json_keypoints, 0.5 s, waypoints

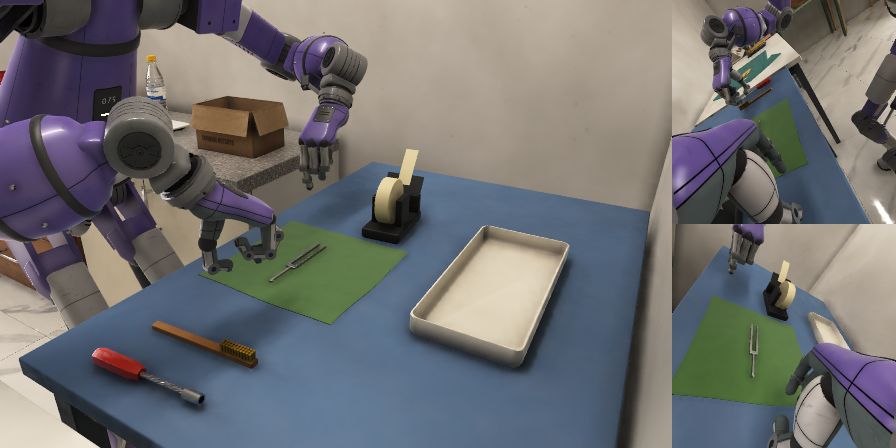R 428 -99 63, 0 0 -100, 45 89 0, 15, tips 17 26 107, 17 69 107, 6 43 74, -10 40 66. L 315 227 72, 0 0 -100, -18 98 0, 24, tips 15 -19 124, 15 -74 125, 6 -44 74, -10 -40 66. Base. Camera 848 -525 396, -49 76 -42, 84 54 0
{"right": {"points": [427.6, -98.5, 182.9, 420.2, -114.5, 62.9, 435.9, -83.1, 62.9], "thumb": [17.0, 25.8, 106.8], "index": [17.2, 68.8, 107.3], "middle": [6.3, 43.1, 74.2], "ring": [-9.8, 40.3, 66.1]}, "left": {"points": [315.4, 226.8, 191.8, 311.5, 248.6, 71.7, 319.5, 204.8, 71.8], "thumb": [14.9, -19.4, 124.5], "index": [15.3, -74.3, 125.1], "middle": [6.2, -43.5, 74.3], "ring": [-9.9, -40.2, 66.3]}, "base": [0.0, 0.0, 0.000]}

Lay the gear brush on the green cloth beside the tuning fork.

{"right": {"points": [437.9, -177.4, 165.6, 438.4, -194.4, 45.5, 436.4, -159.6, 45.6], "thumb": [17.0, 25.7, 106.8], "middle": [6.3, 43.1, 74.4], "ring": [-9.8, 40.5, 66.1]}, "left": {"points": [315.5, 226.9, 191.8, 311.6, 248.6, 71.8, 319.5, 205.0, 71.8], "thumb": [14.8, -19.7, 124.6], "index": [15.3, -74.5, 125.1], "middle": [6.2, -43.5, 73.9], "ring": [-10.1, -40.2, 65.9]}, "base": [-0.3, -0.2, 0.000]}
